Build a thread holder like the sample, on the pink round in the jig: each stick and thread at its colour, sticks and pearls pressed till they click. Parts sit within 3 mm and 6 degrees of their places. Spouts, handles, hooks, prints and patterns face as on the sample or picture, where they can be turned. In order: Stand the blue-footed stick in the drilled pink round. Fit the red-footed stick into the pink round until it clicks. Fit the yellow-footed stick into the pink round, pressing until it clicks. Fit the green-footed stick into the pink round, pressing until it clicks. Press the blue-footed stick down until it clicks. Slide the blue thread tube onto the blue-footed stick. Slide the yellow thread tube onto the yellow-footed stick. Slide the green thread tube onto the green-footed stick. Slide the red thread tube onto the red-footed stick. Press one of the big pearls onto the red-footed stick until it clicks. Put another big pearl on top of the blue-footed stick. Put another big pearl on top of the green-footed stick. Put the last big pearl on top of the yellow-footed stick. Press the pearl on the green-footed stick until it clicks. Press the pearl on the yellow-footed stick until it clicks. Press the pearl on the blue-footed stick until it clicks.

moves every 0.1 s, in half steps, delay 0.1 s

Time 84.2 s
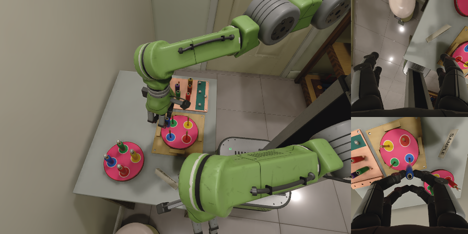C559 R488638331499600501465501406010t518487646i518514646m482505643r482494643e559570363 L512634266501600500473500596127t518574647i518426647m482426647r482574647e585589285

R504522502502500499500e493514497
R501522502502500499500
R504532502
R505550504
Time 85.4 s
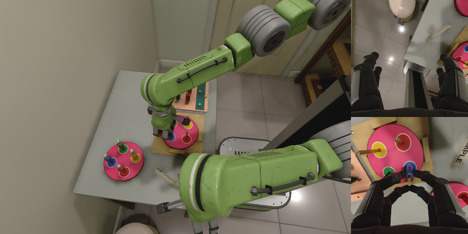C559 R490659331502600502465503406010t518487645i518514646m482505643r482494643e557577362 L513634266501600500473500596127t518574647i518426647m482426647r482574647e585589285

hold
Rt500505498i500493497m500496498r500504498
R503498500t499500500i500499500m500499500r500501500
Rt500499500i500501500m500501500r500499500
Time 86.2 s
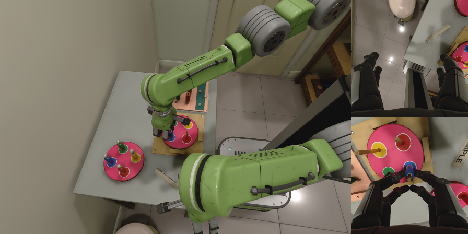C559 R490659331502600502465503406015t518485646i518516646m482508643r482491643e557577362 L513634266501600500473500596127t518574647i518426647m482426647r482574647e585589285

R502456503i500508500m500514502r500487502e507496503 Le497498500
R505436507500502500500i500506500m500512502r500489502
R509426516500504500500m500507502r500493502
R517430544500510500500m500504501
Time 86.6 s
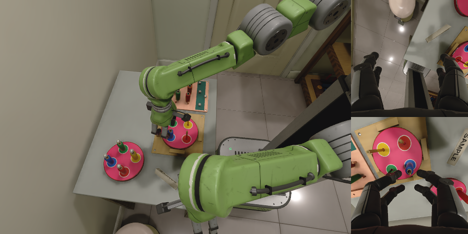C559 R490651331502600502465503407031t518476646i518524646m482520645r482480645e558576362 L512634266501600500473500596127t518574647i518426647m482426647r482574647e585589285

R526446575500516500500r500498501
R532474597500518500500
R535500605500520500500r500499500
R536518607499520498500
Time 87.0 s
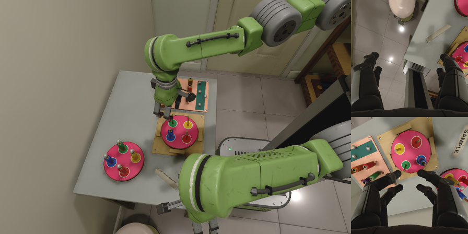C559 R494640345501600502456502410033t518476646i518524646m482524646r482477646e566576371 L513634266501600500473500596127t518574647i518426647m482426647r482574647e585589285

R536524607500522500500
R537528604500522500500
R536528602500522500500
R536526602500522500500
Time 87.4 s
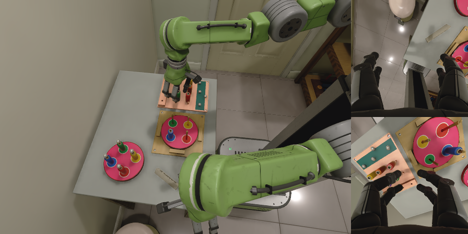C559 R502644367501600500442501418033t518476646i518524646m482524646r482476646e577581381 L513634266501600500473500596127t518574647i518426647m482426647r482574647e585589285

R537526604502520499500
R536526599503520500500
R533524592501520502500
R528518574501518502500
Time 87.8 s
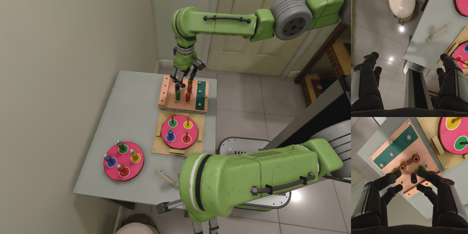C559 R510651391501600500429500430033t518476646i518524646m482524646r482476646e588585389 L513634266501600500473500596127t518574647i518426647m482426647r482574647e585589285

R520512552500516500500
R510504525
R505502507
R503500500503500500500
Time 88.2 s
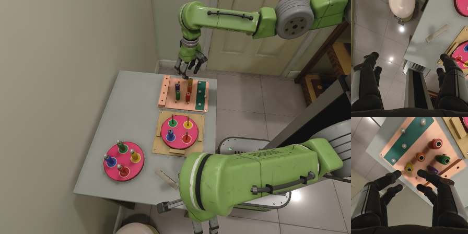C559 R513653400500600499423500436033t518476646i518524646m482524646r482476646e590586391 L513634266501600500473500596127t518574647i518426647m482426647r482574647e585589285

hold
hold
hold
hold
R500516500e496494501
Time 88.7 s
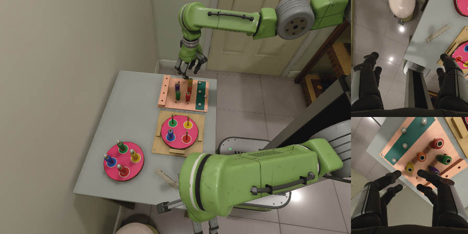C559 R513653400500600500423500436033t518476646i518524646m482524646r482476646e590586391 L513634266501600500473500596127t518574647i518426647m482426647r482574647e585589285

R499536498498500501500
R499542498
R502536499
R503520500
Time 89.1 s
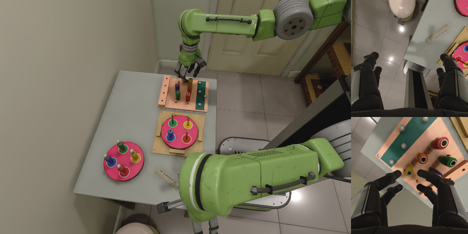C559 R513659400500600500423500436033t518476646i518525646m482524646r482476646e589586391 L513634266501600500473500596127t518574647i518426647m482426647r482574647e585588285

R503506500
hold
hold
hold
R503500500500502500500t500501500i500498500m500498500r500502500
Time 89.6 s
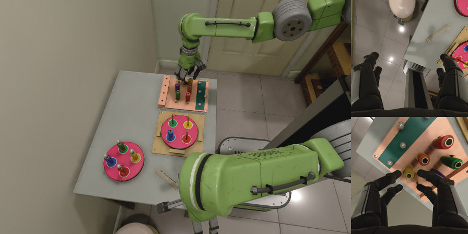C559 R513662400500600500423500436033t518476646i518525646m482524646r482476646e589587391 L513634266501600500473500596127t518574647i518426647m482426647r482574647e585588285

Rt500507500i500492500m500492500r500508500
Rt500511500i500489500m500489500r500511500
Rt500511500i500489500m500489500r500511500
Rt500501500i500497499m500497499r500503499
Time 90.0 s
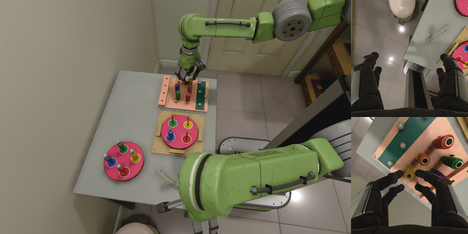C559 R513662400500600500422500437018t518483646i518517647m482516646r482484646e589587391 L513634266501600500473500596127t518574647i518426647m482426647r482574647e585588285

Rt500504498i500491496m500493497r500507497
Rt500509495i500484493m500488494r500512494
R502494499t500511495i500484493m500487494r500513494
R502476499t500513495i500484493m500489495r500511495
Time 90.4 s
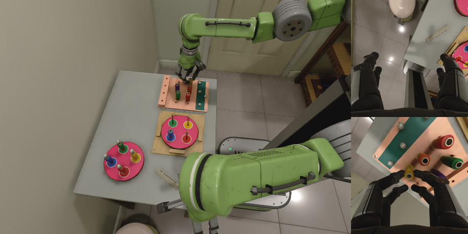C559 R513662400500600500422500437013t518485646i518514645m482507643r482493643e589587391 L513634266501600500473500596127t518574647i518426647m482426647r482574647e585588285

R502452499500498500500t500512496i500484494m500492497r500508497
R499426491500494500500r500508497
R498408477500490500500e498474494
R495410452500486500500e492482489
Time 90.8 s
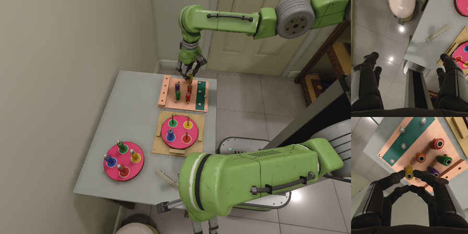C559 R513653399500600500424500436011t518486646i518513645m482506643r482494643e590584391 L513634266501600500473500596127t518574647i518426647m482426647r482574647e585588285

R491424425499484498500e486488483
R488450403499482498500e477490477
R484474391499482498500e473490473
R483490387499482498500e471490469
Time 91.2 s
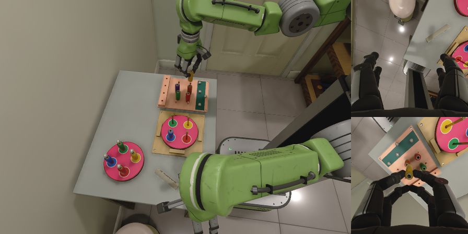C559 R510637382500600500433500426010t518486646i518513645m482506643r482494643e586581386 L513634266501600500473500596127t518574647i518426647m482426647r482574647e585589285

R485496386500480500500e468492466
R486500387500480500500e468492462
R488500393498482501500e468494462
R490500417498484501500
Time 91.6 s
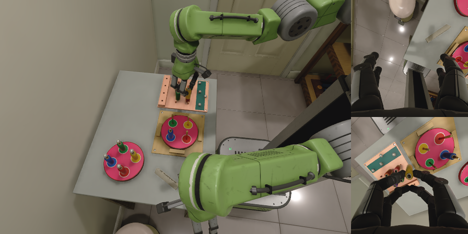C559 R507636360500600501442501418010t518486646i518513645m482506643r482494643e581579380 L512634266501600500473500596127t518574647i518426647m482426647r482574647e585589285

R494500443497486500500
R498498472497490500500
hold
R503498500
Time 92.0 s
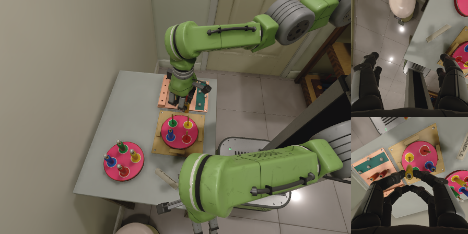C559 R505637347501600500451500413010t518486646i518513645m482506643r482494643e577578374 L512634266501600500473500596127t518574647i518426647m482426647r482574647e585589285

hold
R503500500e503490500
R510506497e506496498 Le500494500
R519514492
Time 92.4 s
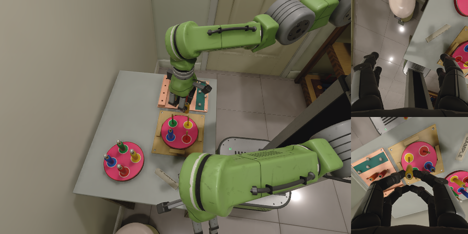C559 R505637347501600500451500413010t518486646i518513645m482506643r482494643e577578374 L513634266501600500473500596127t518574647i518426647m482426647r482574647e585589285

R517522493502500499500
R508522497503500498500
R503524500
R501526502502500499500
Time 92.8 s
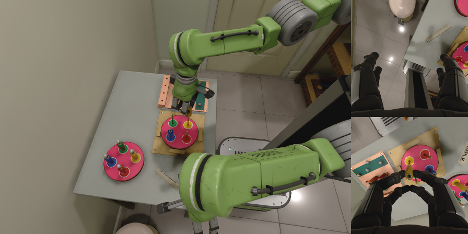C559 R508641345502600501451502413010t518486646i518513645m482506643r482494643e578579374 L513634266501600500473500596127t518574647i518426647m482426647r482574647e585588285

R501540502
R503554500
R506558501
R506552501
